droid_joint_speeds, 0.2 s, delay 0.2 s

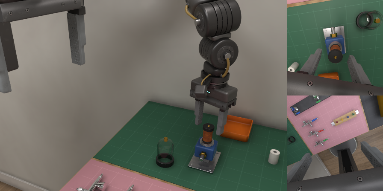R joints 148 -10 -131 96 -29 52 -156, 456 31 403, 0 0 -100, 0 -100 0, 110. L joints 105 53 -129 91 -62 9 -151, 515 466 119, 0 -1 -100, -99 16 0, 58. Torso joints 795. Camera 797 -192 553, -54 71 -45, 79 61 0

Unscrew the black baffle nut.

[0.00, 0.00, 0.00, 0.00, 0.00, 0.00, 0.00, 0.00, 0.00, 0.00, 0.00, 0.00, 0.00, 0.00, -0.01, 0.83, 0.000]
